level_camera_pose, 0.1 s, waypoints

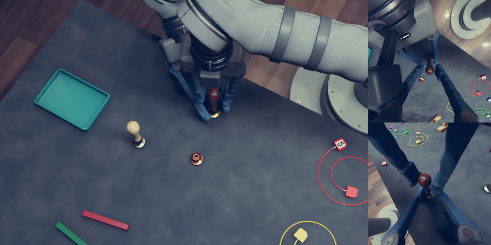R -1 926 418, 33 64 -69, -91 0 -43, 23. L -1 863 419, 0 100 0, 99 0 -14, 32. Camera 945, -6 92 39, 100 6 0
R500731355533564431409500457023 L500716355500600500599500486032

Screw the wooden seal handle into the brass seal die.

R500732355532564430409500458022 L500716354500600500587500550032
